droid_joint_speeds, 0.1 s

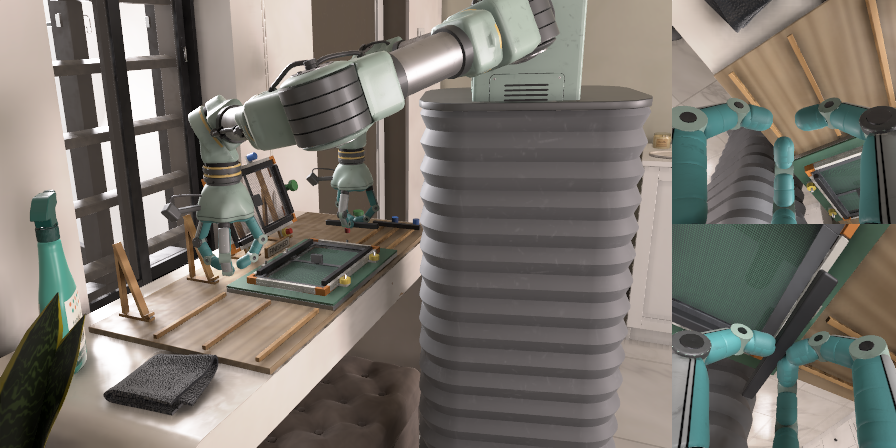R joints 78 36 -115 120 -140 82 -7, 365 -155 86, 0 -1 -100, -25 -97 1, 8, tips 0 -16 132, 6 7 129, -7 7 130. L joints 68 52 -83 98 105 -98 -118, 488 306 143, 0 0 -100, 97 -25 0, 22, tips 0 19 133, 16 -10 133, -17 -10 133. Torso joints 494. Base. Camera 114 1224 504, 20 -94 -28, -98 -20 -3

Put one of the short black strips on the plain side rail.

[-0.04, -0.70, 0.20, -0.67, 0.26, 0.10, -0.07, 1.00, 0.000, 0.000, 0.000, 0.000, 0.000, 0.000, 0.000, 0.000, 0.000, 0.00, 0.00, 0.00, 0.00, 0.00, 0.00, 0.00, 0.84, 0.000, 0.000, 0.000, 0.000, 0.000, 0.000, 0.000, 0.000, 0.000, 0.000, 0.000, 0.000, 0.00]
